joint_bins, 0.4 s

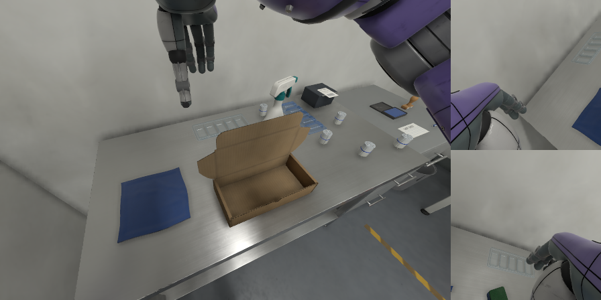R joints 129 10 -65 107 70 -115 87, 442 57 376, 0 0 -100, 100 0 0, 96, tips 15 -12 123, 21 106 124, 4 106 125, -13 107 122. L joints 10 68 69 129 88 -107 20, 319 413 325, 0 0 -100, -100 0 0, 96, tips 15 12 123, 23 -106 124, 6 -106 125, -10 -40 66. Torso joints 417. Base. Head 0 47. Camera 171 1 497, 68 0 -73, 0 -100 0

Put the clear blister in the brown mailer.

128 128 128 128 128 128 128 255 128 128 128 128 128 128 128 128 128 128 128 128 128 128 128 128 128 128 128 255 128 128 128 128 128 128 128 128 128 128 128 128 128 135 108 130 128 128
